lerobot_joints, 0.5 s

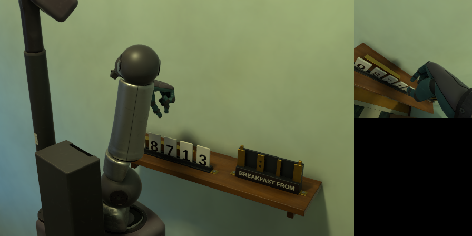R joints 44 10 96 111 122 -57 -113, 429 215 213, 12 -20 -97, 99 11 10, 9, tips 15 30 124, 15 64 125, 6 43 74, -10 40 66, -21 39 59. Torso joints 743. Camera -673 -927 935, 65 63 -43, 70 -71 0
{"j1.pos": 44.2, "j2.pos": 10.0, "j3.pos": 95.8, "j4.pos": 110.9, "j5.pos": 121.7, "j6.pos": -57.4, "j7.pos": -112.6, "grip.pos": 9, "thumb_x.pos": 15.2, "thumb_y.pos": 29.8, "thumb_z.pos": 124.4, "index_x.pos": 15.1, "index_y.pos": 63.6, "index_z.pos": 125.4, "middle_x.pos": 6.1, "middle_y.pos": 43.4, "middle_z.pos": 74.4, "ring_x.pos": -9.8, "ring_y.pos": 40.3, "ring_z.pos": 66.0, "little_x.pos": -20.9, "little_y.pos": 38.7, "little_z.pos": 59.2, "t1.pos": 743.4}

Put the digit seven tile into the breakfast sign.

{"j1.pos": 3.0, "j2.pos": 24.0, "j3.pos": 66.2, "j4.pos": 106.7, "j5.pos": 104.1, "j6.pos": -78.0, "j7.pos": -111.8, "grip.pos": 9, "thumb_x.pos": 15.3, "thumb_y.pos": 29.5, "thumb_z.pos": 124.4, "index_x.pos": 15.6, "index_y.pos": 64.0, "index_z.pos": 125.7, "middle_x.pos": 6.0, "middle_y.pos": 43.2, "middle_z.pos": 74.8, "ring_x.pos": -10.2, "ring_y.pos": 40.4, "ring_z.pos": 66.6, "little_x.pos": -20.7, "little_y.pos": 38.7, "little_z.pos": 59.3, "t1.pos": 743.0}
